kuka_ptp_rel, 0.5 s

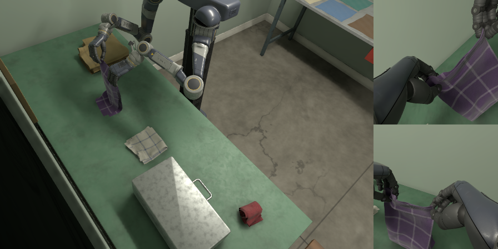R joints 28 17 -26 115 40 -70 10, 509 -94 1054, 23 59 -78, 94 8 34, 0, tips 16 47 121, 22 60 125, 4 53 123, -13 52 122, -27 54 110. L joints 36 68 -89 112 22 -73 65, 520 52 1029, 28 -5 -96, -93 21 -29, 0, tips 18 -47 122, 23 -60 126, 4 -53 124, -12 -52 122, -28 -53 109. Torso joints 635. Base. Camera 946 981 2041, -44 -40 -80, -76 64 10

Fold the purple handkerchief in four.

R: PTP_REL {A1 2.77, A2 -12.75, A3 0.45, A4 4.73, A5 0.79, A6 3.32, A7 -10.92}
L: PTP_REL {A1 3.32, A2 -4.90, A3 -8.25, A4 5.07, A5 -10.61, A6 -0.66, A7 5.00}
